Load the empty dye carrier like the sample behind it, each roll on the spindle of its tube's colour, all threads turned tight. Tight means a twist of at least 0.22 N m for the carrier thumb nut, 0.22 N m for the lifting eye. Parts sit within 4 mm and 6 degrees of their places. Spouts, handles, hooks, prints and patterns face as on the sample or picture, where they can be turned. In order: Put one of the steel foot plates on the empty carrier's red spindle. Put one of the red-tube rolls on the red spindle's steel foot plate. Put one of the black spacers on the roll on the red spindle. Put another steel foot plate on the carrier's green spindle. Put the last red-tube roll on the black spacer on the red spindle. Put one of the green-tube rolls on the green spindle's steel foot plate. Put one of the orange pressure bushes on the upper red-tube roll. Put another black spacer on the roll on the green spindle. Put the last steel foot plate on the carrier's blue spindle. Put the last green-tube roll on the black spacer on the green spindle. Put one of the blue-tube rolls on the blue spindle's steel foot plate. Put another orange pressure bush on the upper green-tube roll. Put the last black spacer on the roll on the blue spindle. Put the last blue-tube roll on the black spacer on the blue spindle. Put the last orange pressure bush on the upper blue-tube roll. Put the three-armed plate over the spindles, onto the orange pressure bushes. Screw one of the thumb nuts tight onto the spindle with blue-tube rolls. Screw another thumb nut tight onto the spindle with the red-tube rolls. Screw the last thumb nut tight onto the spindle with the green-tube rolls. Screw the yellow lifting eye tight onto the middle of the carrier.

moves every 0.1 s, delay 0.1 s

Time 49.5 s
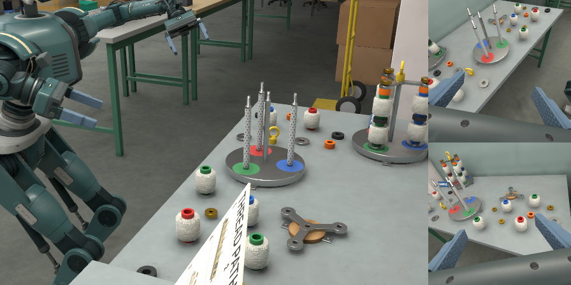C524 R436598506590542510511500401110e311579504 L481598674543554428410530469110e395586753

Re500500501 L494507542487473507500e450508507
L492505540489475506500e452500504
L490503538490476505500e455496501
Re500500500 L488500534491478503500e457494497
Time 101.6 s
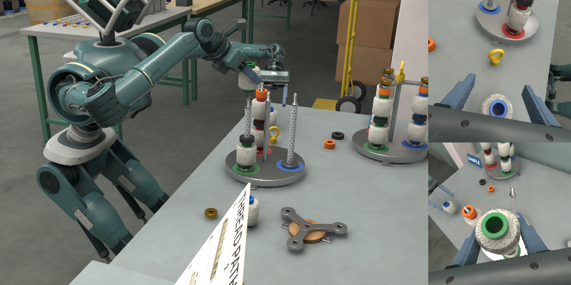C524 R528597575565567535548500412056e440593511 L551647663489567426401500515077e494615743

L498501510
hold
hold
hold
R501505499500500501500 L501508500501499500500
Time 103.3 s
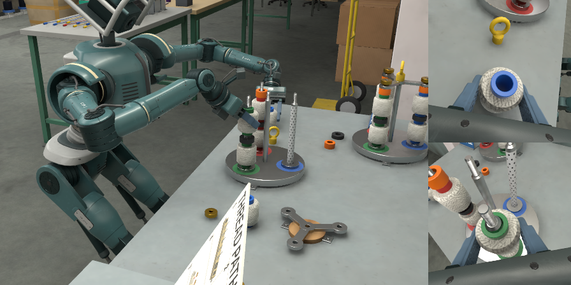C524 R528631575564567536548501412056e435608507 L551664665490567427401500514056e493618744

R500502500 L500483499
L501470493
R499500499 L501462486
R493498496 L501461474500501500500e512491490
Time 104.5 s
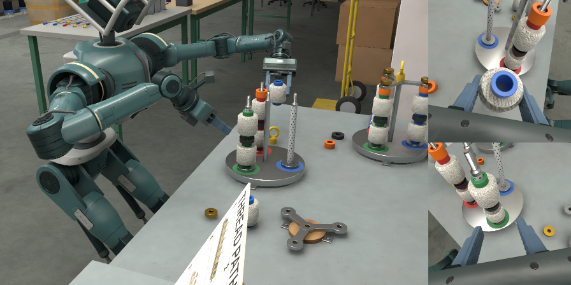C524 R506629553565567536548500412054e403609500 L553626630488568427401500516056e512608721

R500520449500501500500 L503469459
R500520450 L503469459
R500520450 L503470460499501500500e510479462
R500520450500501500500 L503470460
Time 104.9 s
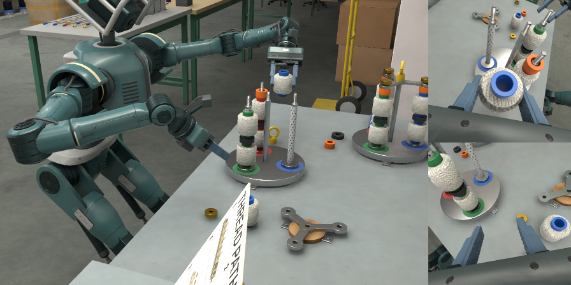C524 R506637531565567535547501412054e396612500 L555612612487568427401500517056e518600704

R500520450 L503469459
R500520450 L503472457
R501520450499501500500 L503476455
R501521450 L504483453500501499500
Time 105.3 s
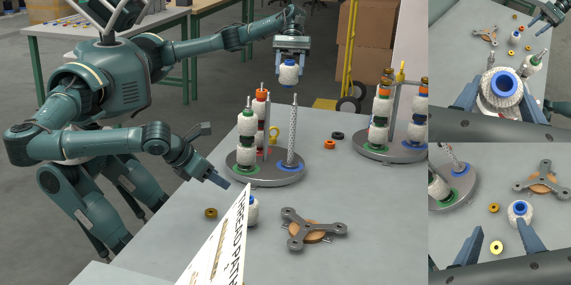C524 R506646509565567535546501411054e395614500 L556600593487567427402500518056e519591683

R500520451 L504491456
R500520452500501500500 L503498466
R500519454e518505500 L502501479
R500513465e517502500 L502501490
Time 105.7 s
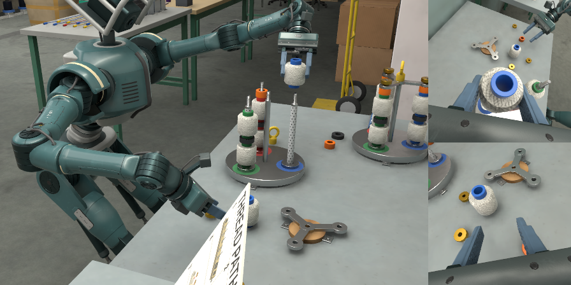C524 R505656487565567534545501411054e402617500 L557596577486568428402500519056e515588664

R500508478
R500504490
R500501496
R501500499
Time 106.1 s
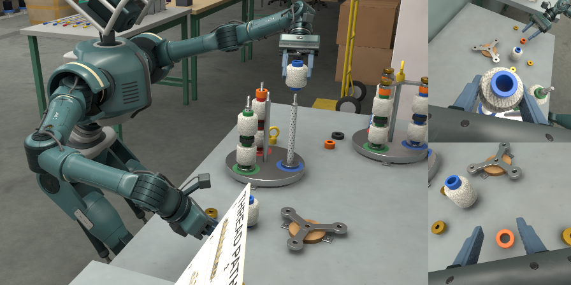C524 R505659479566567534545501411054e406617500 L558597575487567427402501518056e514587663

hold
R500501500 L500501500
R500506500 L500505500
R500513500 L500511500499500501500
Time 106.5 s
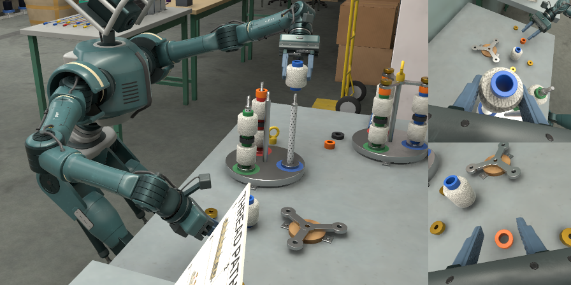C524 R506659479566567534545501411054e406618500 L558597575487567427402501518056e515588663

R500521501500501500500 L501519501
R500525501 L501526501
R500522500 L500533500
R500515499500500500460 L500538500
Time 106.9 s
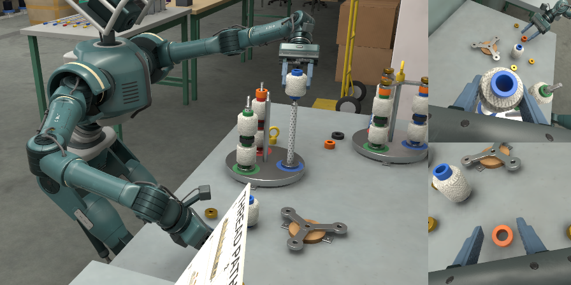C524 R506668479566567533544501410054e406621500 L558606575486567427402500518056e518595669

R500508500499500500460 L500543500
R500503501499500500460 L500546500
R499500500500500500460 L500547500
L500548501
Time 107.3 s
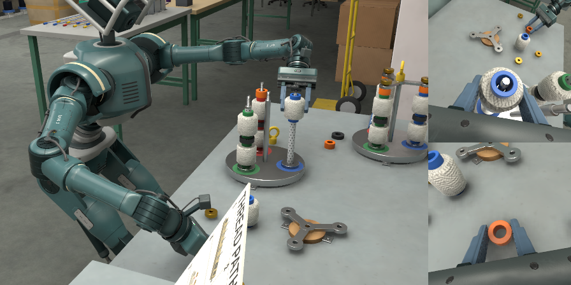C524 R506671479566568533544500410033e406621501 L558626575486567427402500519056e520606673

L500548501
R501498500 L500546500
R501492500 L500538500
R500483502 L500529501
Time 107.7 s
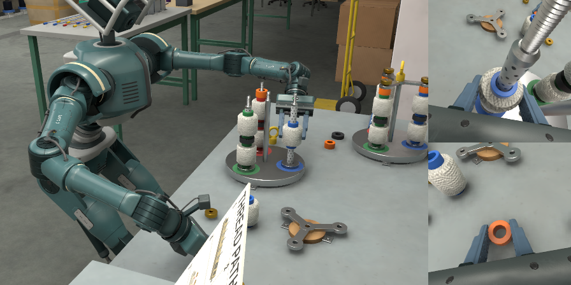C524 R506671479566568533544500410032e406621500 L558646575486567427402500519056e520616675

R501470508 L500519501
R503460517 L500513500501500500521
R506461529500499501500 L500507500
R508466538
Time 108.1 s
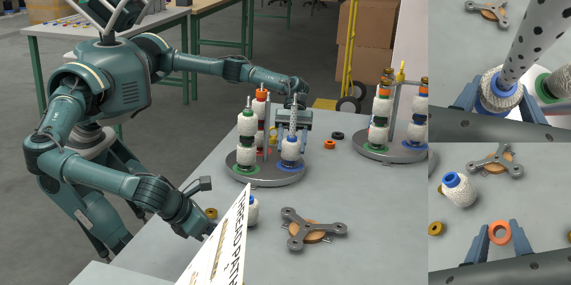C524 R507657484566568533544500410032e403616500 L557654575486567427402500519061e520619675

R510469543
R510469543 L501500501
R509469543 L502498508
R509469544500499499500 L504495518
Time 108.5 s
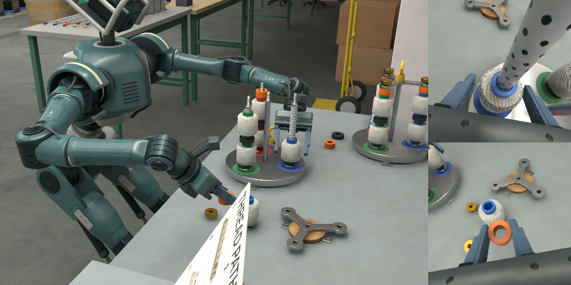C524 R511643503565568533545500411032e402613500 L558654576486567427402500519077e520620676

R510469544e509490500 L508492531500499500500e502495528
R510469543501499500500 L513491541500496500486e501495537
R509469543 L523496544500491500500e499496537
R509470543500499500500 L532502541500487500500
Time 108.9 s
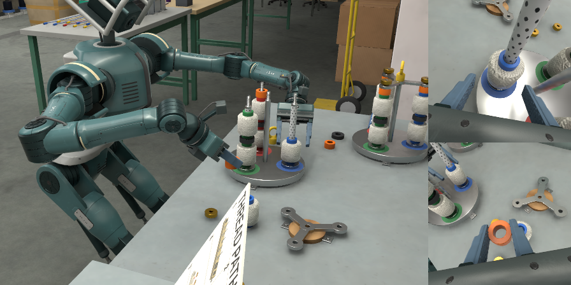C524 R515629522565568534546500411032e407609500 L562651590490567427401500514068e520618690

R510470543500499500500 L537505540500484500500
R510470543 L537506541500483500500
R509469543500499500500 L538505542500482500500
R509470543 L538505541500482500500
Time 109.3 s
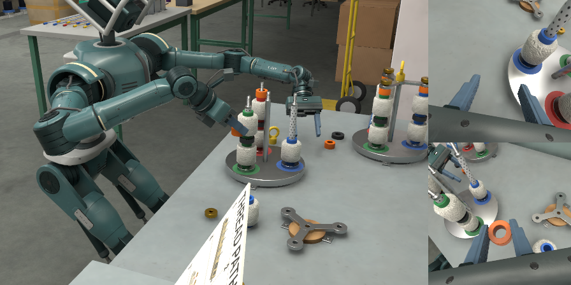C524 R520616541565568535547500412032e418604501 L578653608507567426401500490063e519618701

R510472545 L539505542500483500500
R510476547500499500500e530480512 L539505543500483500500
R510483547e528481513 L538505542500482500500
R510490546e527485514 L538505542500482500500
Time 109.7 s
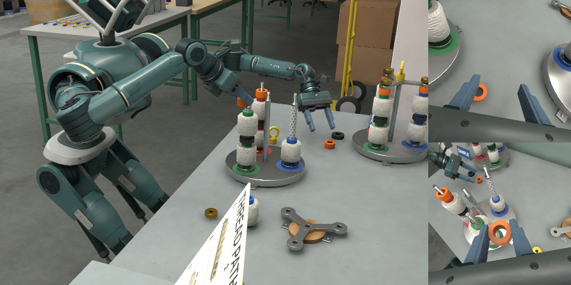C524 R524604561564568535548500412032e431596506 L595655627526567430407499464063e517618706

R508497536 L535505539500484500500
R505501523 L530504534501486499500
R502502510501499499500 L521503524501490499500
R501501503 L513501514500494500500
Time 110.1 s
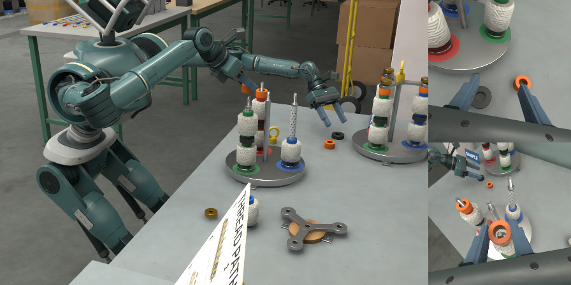C524 R527603574564568535548500412032e437593510 L610657643542567439417500444063e518618705

L506501506500497500500
L502500501
hold
hold
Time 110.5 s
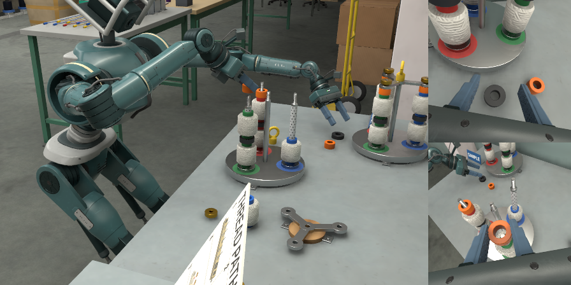C524 R527603575565567536549500413032e437594510 L612658645544567440420500441063e518618705

hold
hold
hold
L499500500
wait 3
R500505500 L500506500
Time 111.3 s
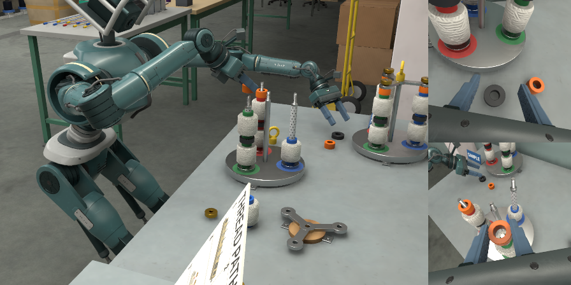C524 R527603574565567536549500413032e437594510 L612657645544567440419500441063e518618705

R500510500 L501513500
R500517500 L501521499
R500522500 L500526499500499500500
R500522500 L500523500
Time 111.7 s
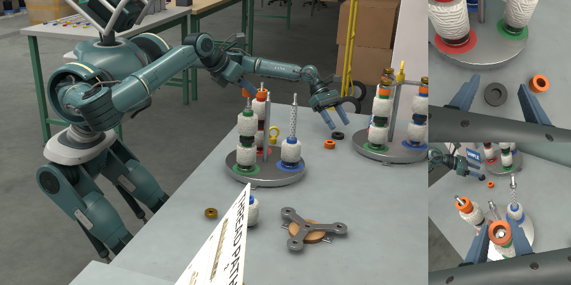C524 R527609574565567536549500413032e436597509 L612664645544567440419500441063e518622704

R500520500 L500515500500500500460
R500515500 L500507500500500500460
R500511500500500501522 L500503500500500500460
R499506500 L500501500500500500460
